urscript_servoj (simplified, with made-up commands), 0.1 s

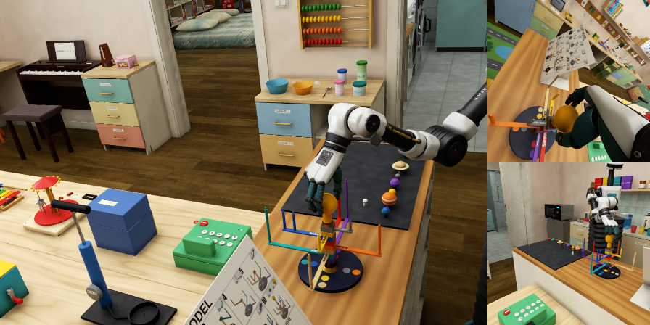R joints 48 0 77 10 -89 -15, 645 -202 231, 0 -1 -100, 95 30 0, 59, tips 15 9 124, 24 84 125, 6 84 126, -10 41 64, -21 39 59. Torso joints 443. Base. Camera 1170 646 894, -31 -83 -46, -90 41 -13
servoj([0.8384, 0.0033, 1.3496, 0.1776, -1.5599, -0.2576])
rq_move(98)
set_thumb([0.015, 0.009, 0.124])
set_index([0.024, 0.084, 0.125])
set_middle([0.006, 0.084, 0.126])
set_ring([-0.010, 0.041, 0.064])
set_little([-0.021, 0.039, 0.059])
set_torso([0.443])
set_base([0.000, 0.000, 0.0000])

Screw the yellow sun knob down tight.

servoj([0.9413, 0.0988, 1.1917, 0.5280, -1.6477, -0.6725])
set_thumb([0.015, 0.010, 0.124])
set_index([0.024, 0.083, 0.125])
set_middle([0.006, 0.083, 0.126])
set_little([-0.021, 0.040, 0.059])
set_base([0.000, 0.000, -0.0002])
